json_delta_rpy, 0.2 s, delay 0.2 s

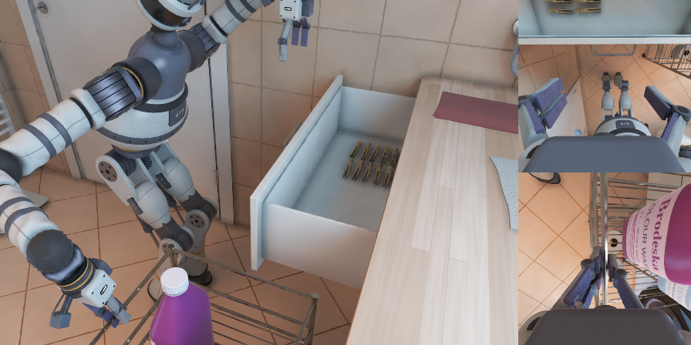R 279 -556 24, 18 24 -95, 98 -2 18, 9. L 394 101 368, 0 0 -100, 0 -100 0, 120. Camera 742 -917 739, -32 75 -58, 92 40 0

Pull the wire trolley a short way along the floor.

{"right": {"position": {"x": -39.5, "y": -0.4, "z": 0.1}, "grip": 0.00}}
